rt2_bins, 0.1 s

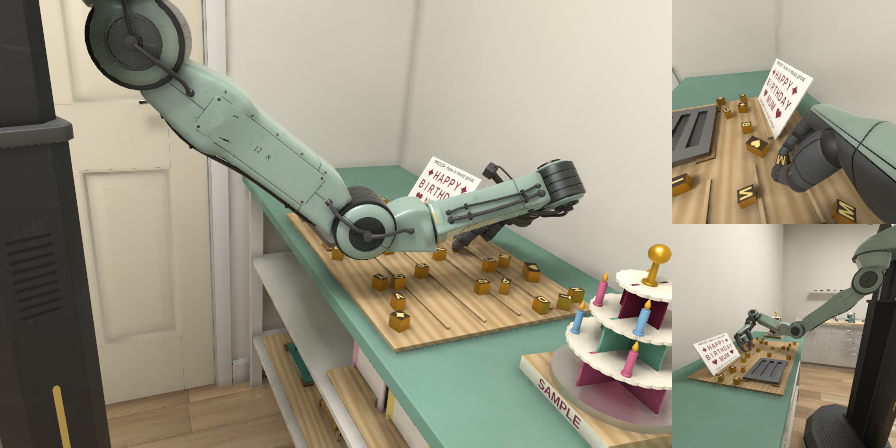R 650 -198 37, -25 50 -83, 89 46 1, 7, tips 20 38 149, 21 74 151, 8 54 75, -13 51 67. Base. Camera -246 -674 452, 68 63 -38, 70 -71 6

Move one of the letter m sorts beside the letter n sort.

0 128 128 128 128 128 128 235 128 128 128 128 128 128 128 128 128 128 128 128 128 128 128
